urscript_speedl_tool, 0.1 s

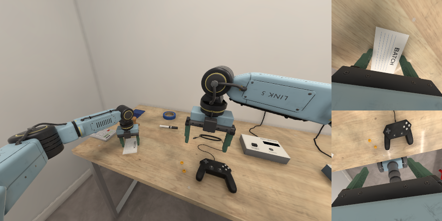R 133 265 286, 0 100 0, 94 0 -35, 110. L -207 468 498, 1 100 1, 99 -1 16, 76. Camera 481, 0 45 90, 100 0 0

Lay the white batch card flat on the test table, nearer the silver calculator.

speedl(in_tool([0.000, 0.000, 0.000, 0.00, 0.00, 0.00]), a=5) # right
rq_move(0) # right
speedl(in_tool([0.000, 0.000, 0.000, 0.00, 0.00, 0.00]), a=5) # left
rq_move(47) # left
